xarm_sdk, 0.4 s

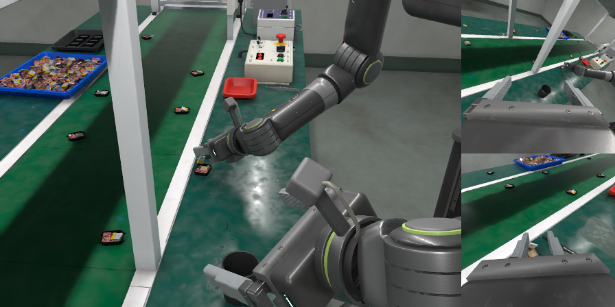R 299 -504 819, 9 -88 -48, -99 -14 6, 38. L 624 47 1077, -2 -90 -44, -95 -12 29, 110. Camera 880 325 1400, -54 -67 -51, -78 62 0
right.set_servo_cartesian([299.4, -503.8, 819.3, 172.4, -61.4, -75.4])
right.set_gripper_position(292)
left.set_servo_cartesian([624.1, 46.8, 1077.1, 146.1, -58.4, -53.2])
left.set_gripper_position(850)

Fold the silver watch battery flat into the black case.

right.set_servo_cartesian([291.1, -502.0, 807.7, 174.7, -57.9, -77.8])
left.set_servo_cartesian([624.3, 46.7, 1076.9, 146.1, -58.4, -53.2])
